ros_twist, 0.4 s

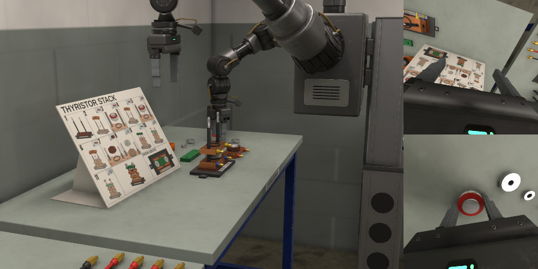R 516 -399 18, 0 0 -100, -76 64 0, 55. L 449 311 328, 0 0 -100, 0 100 0, 110. Base. Camera -77 1574 487, 31 -92 -22, -95 -32 0

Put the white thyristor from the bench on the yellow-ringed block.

right_twist: {linear: {x: -0.001, y: 0.005, z: 0.152}, angular: {x: 0.00, y: 0.00, z: 0.00}}
right_gripper: {position: 0.045}
left_twist: {linear: {x: 0.000, y: 0.000, z: 0.000}, angular: {x: 0.00, y: 0.00, z: 0.00}}
left_gripper: {position: 0.110}
cmd_vel: {linear: {x: 0.000, y: 0.000}, angular: {z: 0.000}}
